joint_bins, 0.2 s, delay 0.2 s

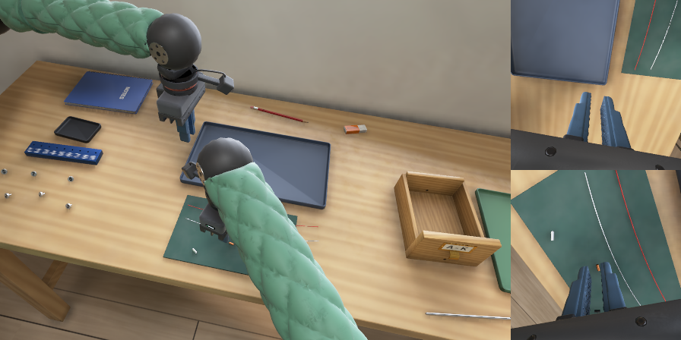R joints 93 19 -86 109 94 -94 -38, 636 117 48, -1 0 -100, 79 62 -1, 14. L joints 112 63 -96 120 105 -96 12, 637 315 152, 0 0 -100, -70 -71 0, 14. Torso joints 450. Camera 498 -210 678, 33 55 -77, 89 -46 5

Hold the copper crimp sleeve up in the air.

126 128 126 129 124 129 127 32 128 128 128 128 128 128 128 33 128
